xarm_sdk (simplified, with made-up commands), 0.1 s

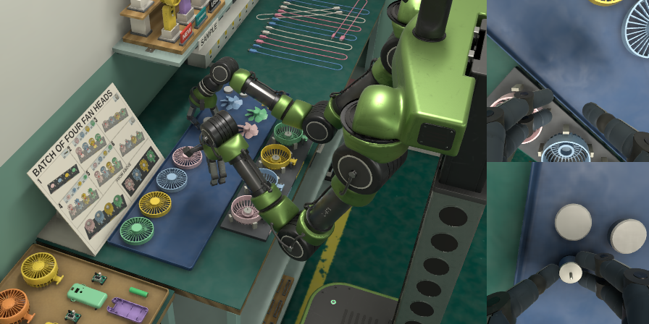R 687 -250 27, 0 0 -100, -94 -34 0, 16, tips 0 -16 145, 12 16 147, -12 17 147. L 522 42 120, 0 1 -100, 65 -76 -1, 30, tips 0 24 145, 12 -23 147, -12 -23 147. Base. Camera -18 1197 1348, 27 -68 -68, -93 -37 0
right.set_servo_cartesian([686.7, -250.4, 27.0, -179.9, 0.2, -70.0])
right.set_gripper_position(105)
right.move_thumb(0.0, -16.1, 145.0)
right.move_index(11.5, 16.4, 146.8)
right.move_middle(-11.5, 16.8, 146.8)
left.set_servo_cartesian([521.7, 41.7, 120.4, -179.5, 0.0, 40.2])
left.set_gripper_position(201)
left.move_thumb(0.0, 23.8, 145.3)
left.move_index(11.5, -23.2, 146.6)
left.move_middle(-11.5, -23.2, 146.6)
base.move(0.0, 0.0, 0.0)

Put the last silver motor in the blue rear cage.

right.set_servo_cartesian([678.8, -244.7, 42.0, -179.9, 0.2, -69.0])
right.set_gripper_position(7)
right.move_thumb(0.0, -10.3, 143.2)
right.move_index(11.5, 10.4, 144.8)
right.move_middle(-11.5, 10.8, 144.8)
left.set_servo_cartesian([521.4, 41.7, 120.5, -179.5, -0.1, 40.2])
left.set_gripper_position(204)
left.move_thumb(0.0, 24.2, 145.2)
left.move_index(11.5, -23.4, 146.6)
left.move_middle(-11.5, -23.1, 146.6)
base.move(-0.1, -0.1, 0.0)
